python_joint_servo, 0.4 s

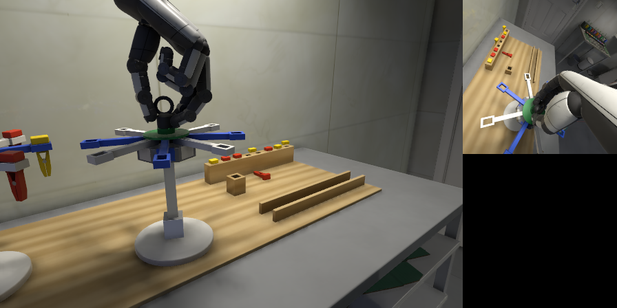R joints -42 35 62 -62 125 92, 562 356 258, 2 20 -98, -7 -98 -20, 20, tips 21 46 176, 34 86 178, 9 87 178, -14 58 83, -30 58 75. Torso joints 461. Base. Camera 64 407 329, 91 -31 -29, -33 -95 -2
arm.servo_j([-0.734, 0.619, 1.083, -1.080, 2.182, 1.606])
arm.gripper.move(0.020)
arm.move_thumb(0.021, 0.046, 0.176)
arm.move_index(0.034, 0.086, 0.178)
arm.move_middle(0.009, 0.087, 0.178)
arm.move_ring(-0.014, 0.058, 0.083)
arm.move_little(-0.030, 0.058, 0.075)
torso.move(0.461)
base.move(0.000, 0.000, 0.000)

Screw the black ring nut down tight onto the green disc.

arm.servo_j([-0.699, 0.726, 0.915, -1.133, 2.457, 1.767])
arm.gripper.move(0.005)
arm.move_thumb(0.023, 0.056, 0.172)
arm.move_index(0.033, 0.080, 0.176)
arm.move_middle(0.009, 0.081, 0.175)
arm.move_ring(-0.014, 0.061, 0.079)
arm.move_little(-0.031, 0.060, 0.072)
